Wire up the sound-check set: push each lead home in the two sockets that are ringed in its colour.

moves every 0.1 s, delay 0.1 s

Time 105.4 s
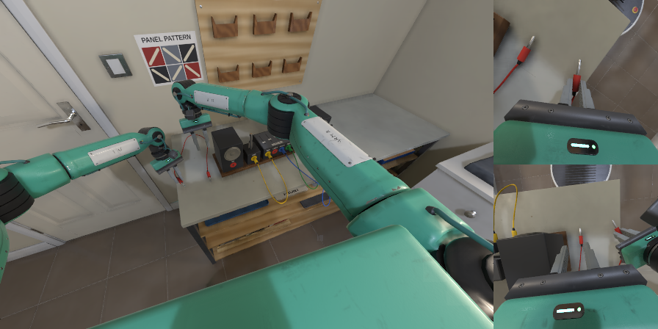C549 R458620378516594469410501457031e529563346 L429651359525594478433500426014e375573290

R494551498 L495498495
R498548499 L500499498500499500500
R501541499
R501532498500499500500
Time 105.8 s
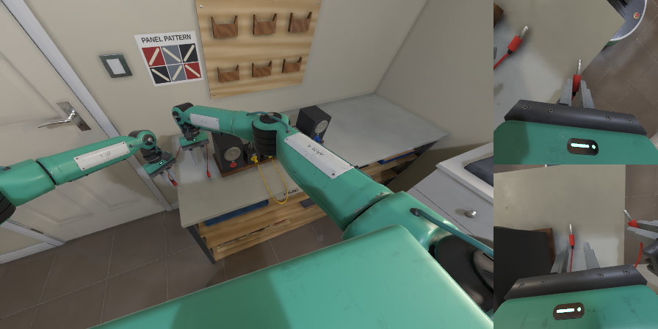C549 R453641378515594469410500456031e520574341 L425651356527594479438501422014e371573287

R501521498
R501511498
R502504499 L501498499
hold
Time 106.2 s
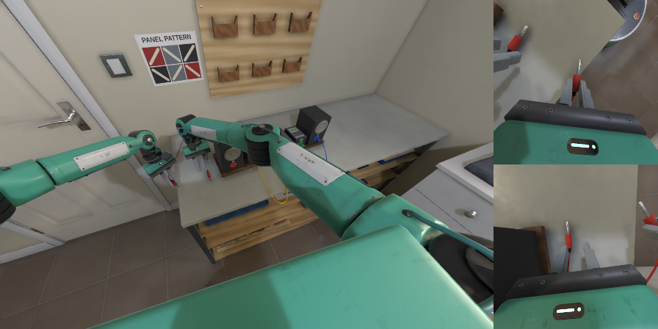C549 R453652378516594469411500455031e517580338 L425651356527594479438501422014e371573286

hold
hold
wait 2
R504498498 L502499500
hold
